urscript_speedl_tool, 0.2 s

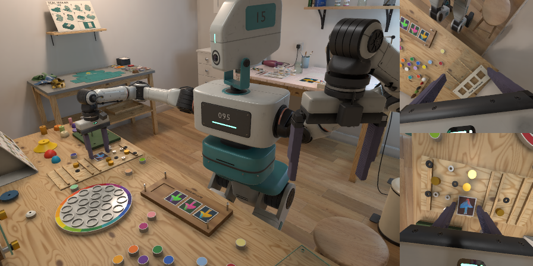R -462 590 1066, 0 100 0, -69 0 -72, 65. L 248 319 470, -1 100 1, 100 1 -2, 128. Base. Camera 617, -1 43 90, 100 3 0

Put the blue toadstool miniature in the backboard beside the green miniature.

speedl(in_tool([0.001, 0.000, 0.025, 0.00, 0.00, 0.00]), a=5) # right
rq_move(126) # right
speedl(in_tool([0.000, 0.000, 0.000, 0.00, 0.00, 0.00]), a=5) # left
rq_move(0) # left
set_base([0.000, 0.000, 0.00])
